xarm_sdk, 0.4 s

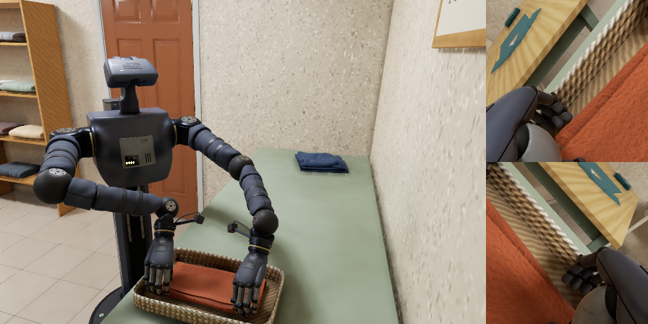R 557 -52 38, 7 -5 -100, 86 -50 9, 53, tips 16 10 124, 21 78 125, 4 78 125, -13 77 121, -28 80 109. L 736 108 40, 13 0 -99, -48 87 -6, 49, tips 14 -14 124, 21 -78 125, 4 -77 125, -12 -77 122, -28 -79 109. Base. Camera 1338 -280 691, -81 49 -33, 52 86 2
right.set_servo_cartesian([557.2, -52.3, 37.8, 175.0, 0.1, 59.6])
right.set_gripper_position(467)
right.move_thumb(15.8, 10.1, 123.7)
right.move_index(21.0, 78.1, 125.3)
right.move_middle(3.8, 77.6, 125.3)
right.move_ring(-12.8, 77.4, 121.4)
right.move_little(-27.7, 79.7, 109.2)
left.set_servo_cartesian([736.1, 107.5, 39.7, -176.5, 6.6, -150.7])
left.set_gripper_position(431)
left.move_thumb(14.3, -14.0, 124.4)
left.move_index(20.8, -78.1, 125.1)
left.move_middle(3.9, -77.4, 125.1)
left.move_ring(-12.5, -77.2, 122.1)
left.move_little(-27.8, -79.4, 109.3)
base.move(0.0, 0.0, 0.0)

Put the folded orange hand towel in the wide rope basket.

right.set_servo_cartesian([559.0, -54.1, 42.1, 175.0, 0.1, 59.7])
right.set_gripper_position(430)
right.move_thumb(15.1, 15.1, 124.3)
right.move_index(20.9, 77.8, 125.4)
right.move_middle(4.1, 77.2, 125.4)
right.move_ring(-12.8, 78.0, 121.3)
right.move_little(-27.4, 80.2, 109.0)
left.set_servo_cartesian([738.0, 104.5, 43.5, -176.5, 6.6, -150.8])
left.set_gripper_position(412)
left.move_thumb(15.3, -16.0, 124.4)
left.move_index(21.2, -77.4, 125.6)
left.move_middle(4.2, -77.6, 125.3)
left.move_ring(-12.5, -78.7, 121.9)
left.move_little(-27.8, -80.1, 109.2)
